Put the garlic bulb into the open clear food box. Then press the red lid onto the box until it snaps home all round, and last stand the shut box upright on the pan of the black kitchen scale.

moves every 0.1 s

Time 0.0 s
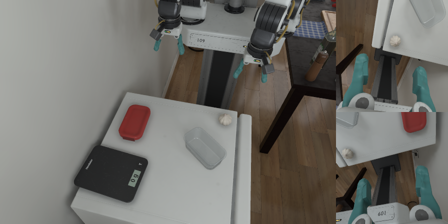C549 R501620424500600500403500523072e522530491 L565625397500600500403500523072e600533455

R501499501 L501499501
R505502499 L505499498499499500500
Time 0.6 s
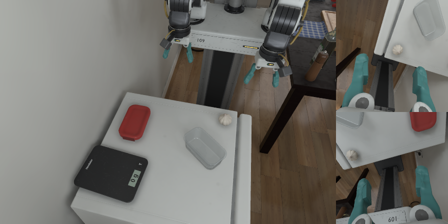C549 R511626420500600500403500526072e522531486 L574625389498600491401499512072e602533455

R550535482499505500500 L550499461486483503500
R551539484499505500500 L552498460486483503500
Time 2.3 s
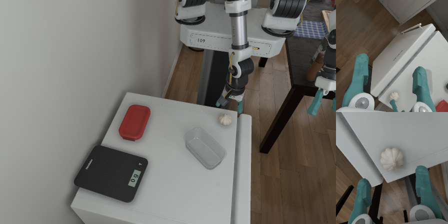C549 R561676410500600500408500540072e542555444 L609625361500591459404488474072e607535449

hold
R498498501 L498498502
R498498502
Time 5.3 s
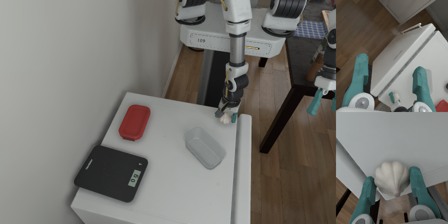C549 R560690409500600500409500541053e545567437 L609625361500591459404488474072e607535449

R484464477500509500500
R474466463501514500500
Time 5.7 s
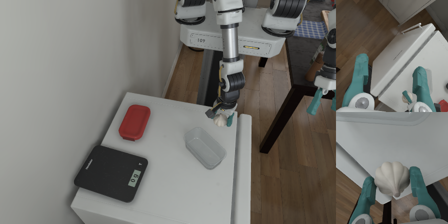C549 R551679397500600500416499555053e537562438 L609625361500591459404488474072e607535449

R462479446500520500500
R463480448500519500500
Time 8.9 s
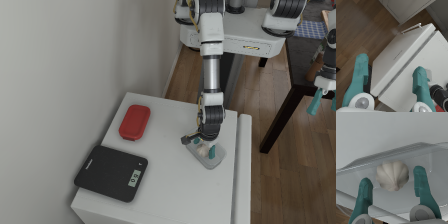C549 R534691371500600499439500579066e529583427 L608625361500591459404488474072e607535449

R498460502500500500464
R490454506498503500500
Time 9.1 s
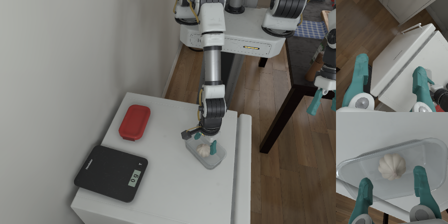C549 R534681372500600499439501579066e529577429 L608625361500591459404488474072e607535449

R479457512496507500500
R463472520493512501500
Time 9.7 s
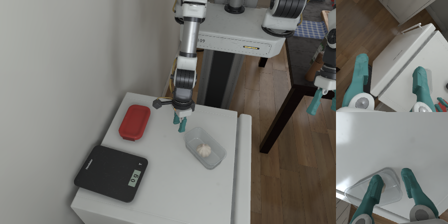C549 R508673386494598480465517592030e521558439 L608625361500591459404488474072e607535449

R446506538487520503500
R448507542487521503500
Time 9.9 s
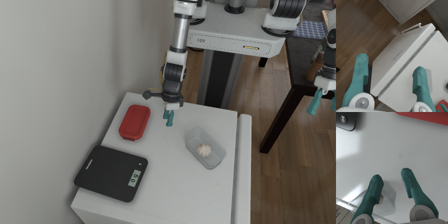C549 R500674391490596475474522594030e517555441 L608625361500591459404488474072e607535449

R451507545486521503500
R455508547486521503500e469500508
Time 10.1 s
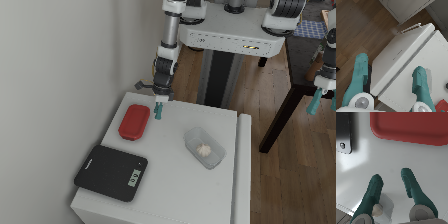C549 R488676402482592466490533594030e511554443 L608625361500591459404488474072e607535449

R457510549486522503500e467505506
R461510549486522502500e466510505
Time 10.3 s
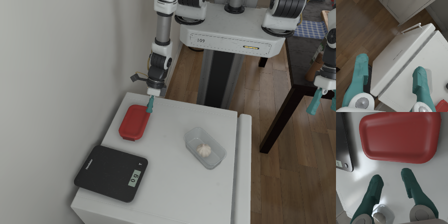C549 R480678412475589461504541591030e504555445 L608625361500591459404488474072e607535449

R465510547487520502500
R473507538489515502500
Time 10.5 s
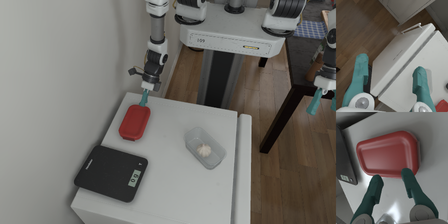C549 R474680421469585457515549586030e497557446 L608625361500591459404488474072e607535449

R482505526493510502500
R491502513496506502500
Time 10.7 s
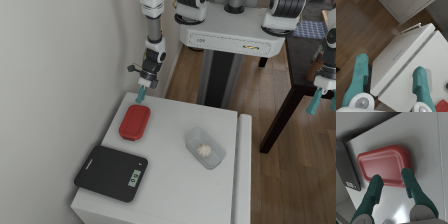C549 R471681425465583455519553583030e492559447 L608624361500591459404488474072e607535449

R497500505
hold
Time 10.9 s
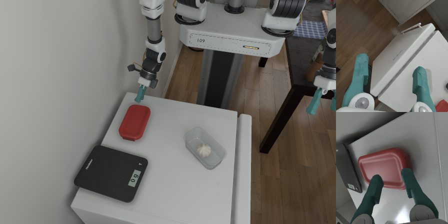C549 R470681426464582455520554582030e492560447 L608625361500591459404488474072e607535449

hold
hold
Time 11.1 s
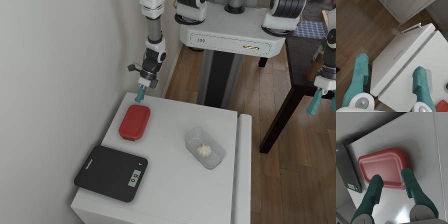C549 R470681426464582455520553582030e492560447 L608625361500591459404488474072e607535449

R500503500
R500508500501499500500
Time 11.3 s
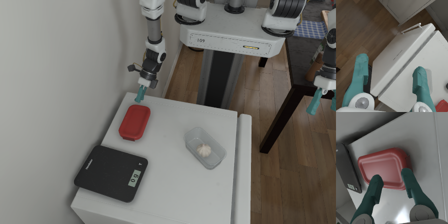C549 R470682426464582455520553582030e492560447 L608625361500591459404488474072e607535449

R501517500
R502523501
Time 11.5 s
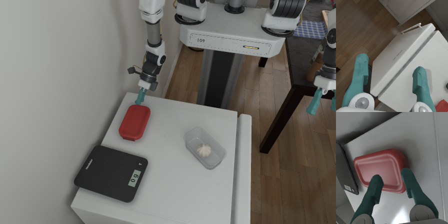C549 R470685425465582456519553583030e491563445 L608625361500591459404488474072e607535449

R501522501
R501517501
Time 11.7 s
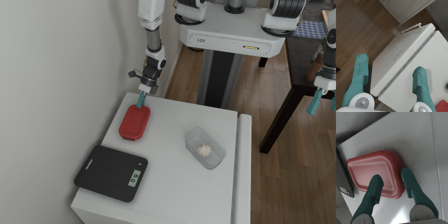C549 R470690425465582456519553583030e489568443 L608625361500591459404488474072e607535449

R501510501
R501505501
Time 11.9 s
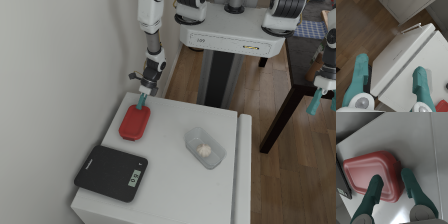C549 R470692425465582456519553583030e489571442 L608625361500591459404488474072e607535449

hold
R500500501
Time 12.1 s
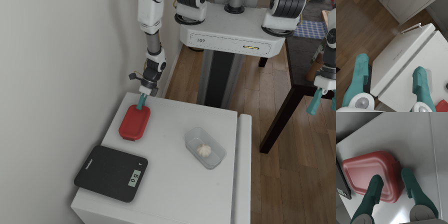C549 R471692425465582456519553583030e488571442 L608625361500591459404488474072e607535449

R500499501500500499470
hold
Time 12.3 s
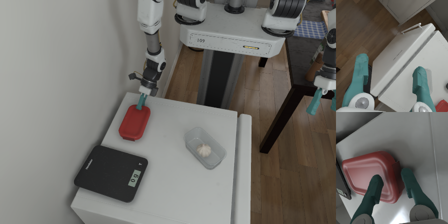C549 R470692425465583456519553583030e488571442 L608625361500591459404488474072e607535449

hold
hold
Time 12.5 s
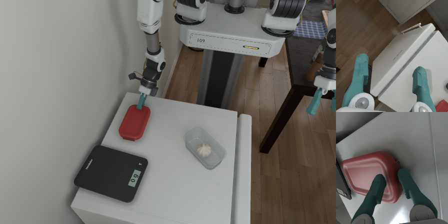C549 R470692426465583456520552583014e488571442 L608625361500591459404488474072e607535449

hold
hold
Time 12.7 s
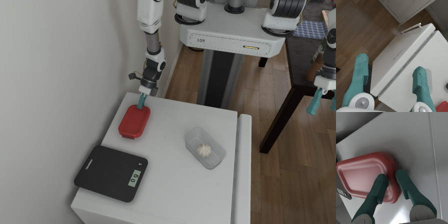C549 R470692426465583456520552583013e488571442 L608625361500591459404488474072e607535449

hold
R500500500
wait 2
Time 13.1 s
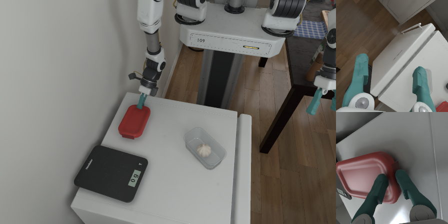C549 R470692426465583456520552583013e488571442 L608625361500591459404488474072e607535449

R501493500
R503484498500499501500
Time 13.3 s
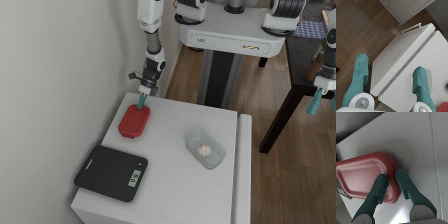C549 R471691425465583456519552583013e488570442 L608625361500591459404488474072e607535449

R510472490502495501500
R518465481504489501500
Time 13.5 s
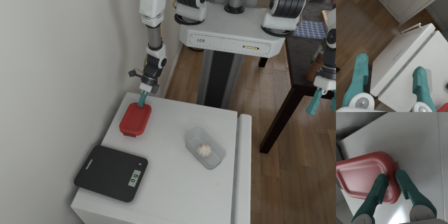C549 R473685423467583456516551585013e491565444 L608625361500591459404488474072e607535449

R527465470506484501500
R534470463507480502500
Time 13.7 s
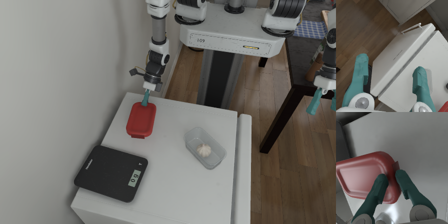C549 R478678417471585456505547588013e497558446 L608625361500591459404488474072e607535449

R539474459508478502500
R542477460509477502500
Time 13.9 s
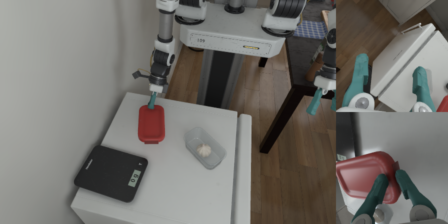C549 R486674408476587457491542590013e505553446 L608625361500591459404488474072e607535449

R545479462509477502500
R548481464508477502500
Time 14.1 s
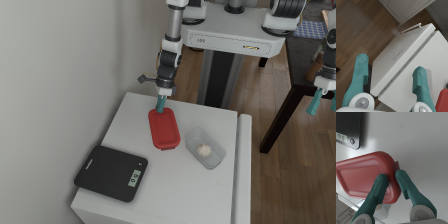C549 R492671403480589459480537591013e512550447 L608625361500591459404488474072e607535449

R550484468508478501500
R552486470508478501500
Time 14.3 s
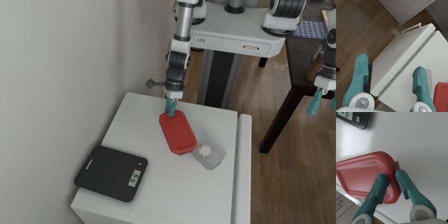C549 R504667394487592462463531587013e519549447 L608625361500591459404488474072e607535449

R552488472508479502500
R549489475507481502500
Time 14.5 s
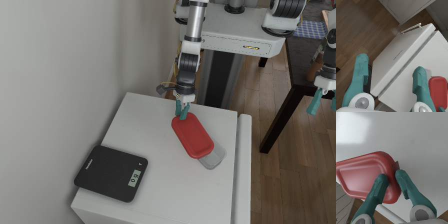C549 R514665389490593466450525583013e526549447 L608625361500591459404488474072e607535449

R539492481505485501500
R527494488503489500500
